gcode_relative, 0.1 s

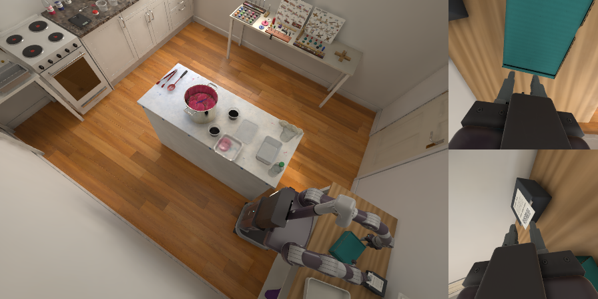R 678 -85 122, 86 21 -47, -36 -40 -84, 28. L 622 150 138, 10 -1 -99, -91 41 -10, 36. Base. Camera -472 -309 1635, -11 39 -91, 89 44 8

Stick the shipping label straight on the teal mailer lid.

T1 G91 G1 X2.6 Y-1.0 Z-8.3 A6.0 B-1.6 C-1.2 S27.6
